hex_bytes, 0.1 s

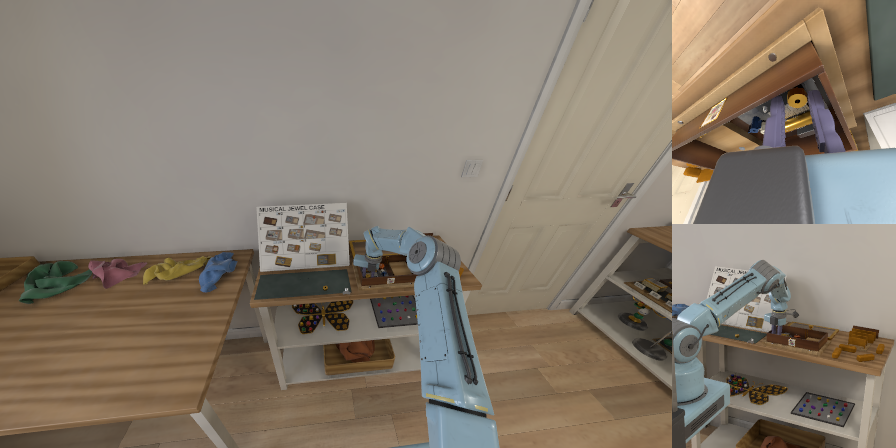R 153 692 711, 0 100 0, -97 0 26, 25. Base. Camera 1535, 0 52 85, 100 0 0

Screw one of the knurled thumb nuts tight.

80480C8108017FF7F1FFF800800800
